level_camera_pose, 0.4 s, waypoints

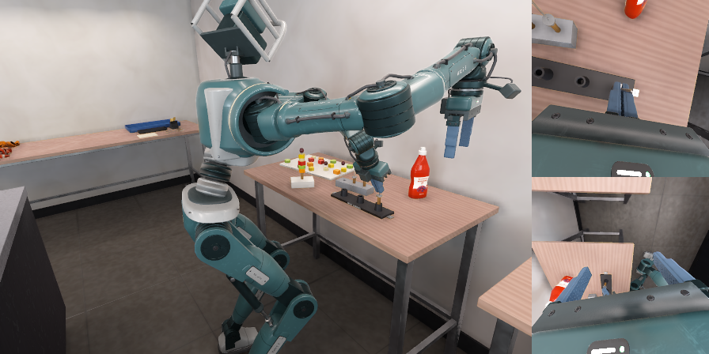R 445 211 723, 0 100 0, -69 0 -72, 110. L 368 426 997, 42 87 26, 53 0 -85, 2. Base. Camera 518, -2 34 94, 100 6 0
R611553431500600500431500428110 L592607499542587526553500415002 B500500500

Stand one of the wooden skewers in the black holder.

L592609499542587526553500415000
